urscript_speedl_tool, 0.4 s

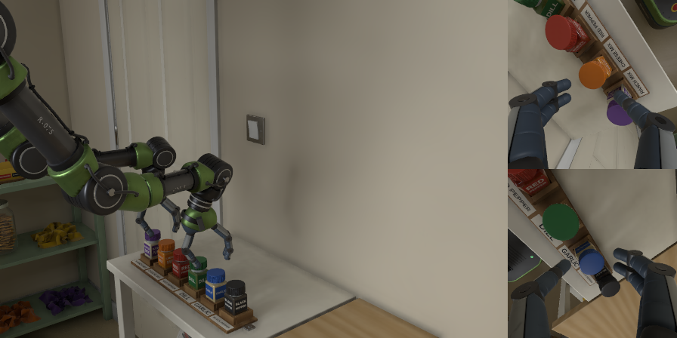R -116 615 1325, 25 97 6, 94 -26 21, 62, tips 0 -41 146, 12 38 146, -12 38 146. L -274 615 1526, 28 96 -3, -95 28 11, 61, tips 0 40 145, 12 -39 146, -12 -39 146. Base. Camera 1596, 0 27 96, 100 1 0

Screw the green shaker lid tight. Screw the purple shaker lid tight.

speedl(in_tool([0.049, -0.008, -0.003, 0.01, 0.55, -1.99]), a=5) # right
rq_move(130) # right
set_thumb([0.000, 0.000, 0.000]) # right
set_index([0.000, 0.000, 0.000]) # right
set_middle([0.000, 0.000, 0.000]) # right
speedl(in_tool([-0.042, 0.024, -0.010, 0.04, -0.64, -1.96]), a=5) # left
rq_move(130) # left
set_thumb([0.000, 0.000, 0.002]) # left
set_index([0.000, 0.000, 0.000]) # left
set_middle([0.000, 0.000, 0.000]) # left
set_base([0.000, 0.000, 0.000])
